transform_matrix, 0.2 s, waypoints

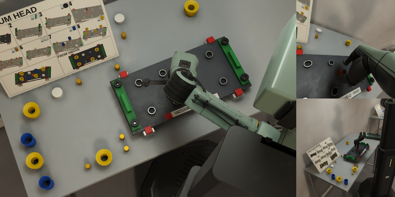R 222 283 967, 0 0 -100, 99 17 0, 24, tips 19 26 148, 20 85 149, 8 53 86, -14 49 77. Base. Camera -296 164 2245, 30 13 -94, 41 -91 1
matrix: -0.167 0.986 0.005 0.222 0.986 0.167 0.000 0.283 -0.001 0.004 -1.000 0.967; gripper: 0.024; thumb: 0.019 0.026 0.148; index: 0.020 0.085 0.149; middle: 0.008 0.053 0.086; ring: -0.014 0.049 0.077
base: 0.000 0.000 0.000

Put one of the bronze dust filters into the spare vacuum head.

matrix: -0.321 0.947 0.001 0.199 0.947 0.321 -0.003 0.308 -0.003 0.000 -1.000 0.978; thumb: 0.020 0.026 0.148; index: 0.019 0.085 0.149; middle: 0.007 0.053 0.089; ring: -0.013 0.049 0.080
